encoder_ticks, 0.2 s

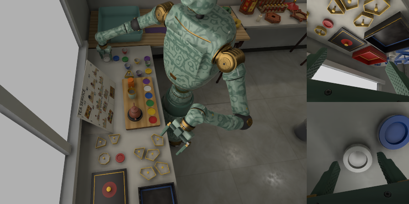R joints 7 51 1 63 80 -92 -35, 335 -606 30, 0 0 -100, -66 75 0, 70. L joints 14 49 -9 129 66 -101 65, 466 331 270, 64 0 -77, -1 100 0, 110. Torso joints 414. Base. Camera 728 472 1095, -35 -39 -85, -79 62 4
2129,2628,2056,2770,2961,1000,1650,70,2207,2608,1944,3512,2800,901,2793,110,414,0,0,2048

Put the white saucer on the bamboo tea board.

2140,2618,2049,2748,2946,1016,1634,70,2207,2608,1944,3512,2800,901,2793,110,414,0,0,2048
